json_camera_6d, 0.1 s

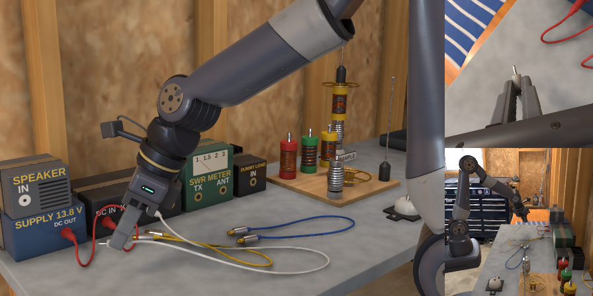R -150 131 725, -47 86 21, -5 -26 96, 10. Camera 1256, 0 -97 -26
{"arm": {"position": [-0.150, 0.131, 0.725], "rotation": [-0.881, -0.444, -0.165, -0.049, -0.261, 0.964], "gripper": 0.010}}

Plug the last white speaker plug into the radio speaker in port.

{"arm": {"position": [-0.182, 0.103, 0.719], "rotation": [-0.858, -0.510, 0.054, 0.207, -0.247, 0.947], "gripper": 0.001}}
